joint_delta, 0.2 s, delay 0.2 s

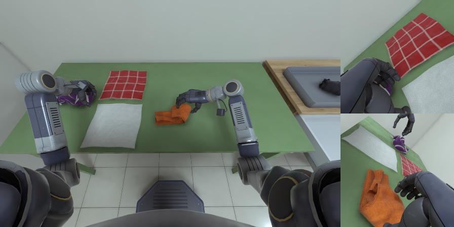R joints 31 31 -36 85 69 -85 -62, 494 -78 872, 7 30 -95, 21 93 31, 62, tips 15 8 124, 21 85 125, 4 85 125, -13 86 122, -27 87 110. L joints 54 39 -32 98 32 -93 -8, 508 374 932, 0 0 -100, -100 0 0, 52, tips 15 -14 124, 21 -80 125, 4 -80 125, -13 -81 122, -27 -83 109. Torso joints 561. Base. Head 0 56. Camera 104 1 1410, 56 0 -83, 0 -100 0

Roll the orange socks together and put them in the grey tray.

R508453503481487539455501t500500500i500500500m500500500r500500500l499499500 L500500500500500500500501t500500500i500499499m500500499r500500500l500500500
